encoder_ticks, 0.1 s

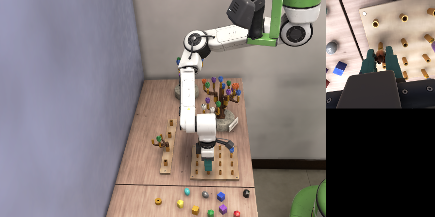R joints -7 82 -125 95 -103 56 -89, 576 320 64, -1 0 -100, 29 -96 0, 20. Torso joints 532. Base. Camera 246 1300 1149, 37 -71 -60, -92 -39 -10
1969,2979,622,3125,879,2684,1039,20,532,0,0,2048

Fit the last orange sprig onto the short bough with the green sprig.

1970,2982,623,3129,881,2686,1040,0,532,0,0,2048
